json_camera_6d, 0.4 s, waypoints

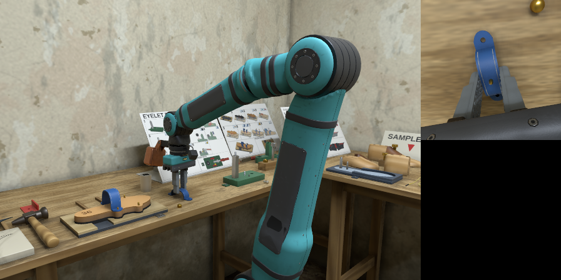R -104 166 1153, 0 99 17, -64 13 -75, 23. Camera 386, 0 -99 -17
{"arm": {"position": [-0.104, 0.166, 1.153], "rotation": [0.764, 0.106, -0.636, -0.645, 0.127, -0.754], "gripper": 0.023}}

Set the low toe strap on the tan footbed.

{"arm": {"position": [-0.104, 0.128, 1.147], "rotation": [0.765, 0.108, -0.635, -0.645, 0.127, -0.754], "gripper": 0.000}}
